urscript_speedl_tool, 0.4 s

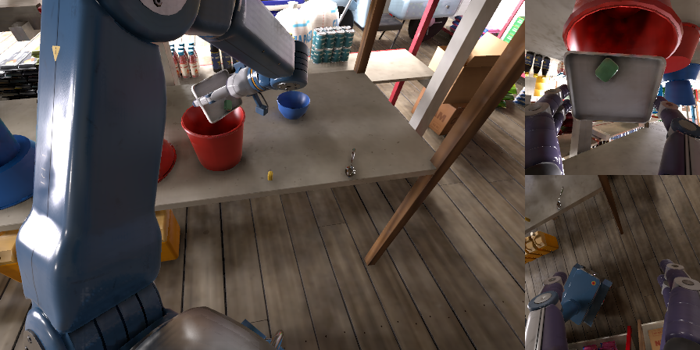R 569 269 84, -14 89 43, 97 21 -12, 126, tips 0 -75 146, 12 74 147, -12 74 147. L -115 337 586, -69 50 52, -61 -1 -79, 115, tips 0 67 146, 12 -66 147, -12 -65 147. Camera 1289, -1 74 67, 100 1 0

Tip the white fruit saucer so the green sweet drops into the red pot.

speedl(in_tool([0.000, 0.000, 0.000, 0.00, 0.00, 0.00]), a=5) # right
rq_move(0) # right
set_thumb([0.000, 0.000, 0.000]) # right
set_index([0.000, 0.000, 0.000]) # right
set_middle([0.000, 0.000, 0.000]) # right
speedl(in_tool([-0.020, 0.055, 0.042, 0.02, -0.59, 0.01]), a=5) # left
rq_move(52) # left
set_thumb([0.000, 0.000, 0.000]) # left
set_index([0.000, 0.000, 0.000]) # left
set_middle([0.000, 0.000, 0.000]) # left
